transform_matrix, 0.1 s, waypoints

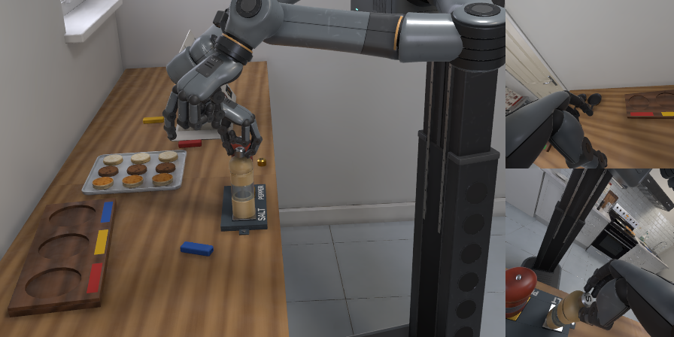R 459 20 1037, 0 1 -100, -88 48 0, 28, tips 16 25 124, 26 69 125, 6 69 125, -13 40 66. L 601 337 1221, 7 -19 -98, -91 -42 1, 46, tips 17 -4 124, 27 -88 125, 6 -44 75, -13 -40 66. Base. Camera 751 1391 1610, -21 -89 -41, -97 25 -6
right matrix: -0.478 -0.878 0.003 0.459 -0.878 0.478 0.009 0.020 -0.010 0.002 -1.000 1.037; gripper: 0.028; thumb: 0.016 0.025 0.124; index: 0.026 0.069 0.125; middle: 0.006 0.069 0.125; ring: -0.013 0.040 0.066
left matrix: 0.412 -0.908 0.073 0.601 -0.888 -0.418 -0.192 0.337 0.204 0.014 -0.979 1.221; gripper: 0.046; thumb: 0.017 -0.004 0.124; index: 0.027 -0.088 0.125; middle: 0.006 -0.044 0.075; ring: -0.013 -0.040 0.066
base: 0.000 0.000 0.000

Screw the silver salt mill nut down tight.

right matrix: 0.020 -1.000 -0.001 0.457 -1.000 -0.020 0.001 0.021 -0.001 0.001 -1.000 1.037; gripper: 0.027; thumb: 0.016 0.026 0.124; index: 0.025 0.070 0.125; ring: -0.013 0.041 0.066
left matrix: 0.400 -0.914 0.070 0.600 -0.893 -0.406 -0.193 0.337 0.205 0.015 -0.979 1.221; thumb: 0.017 -0.003 0.124
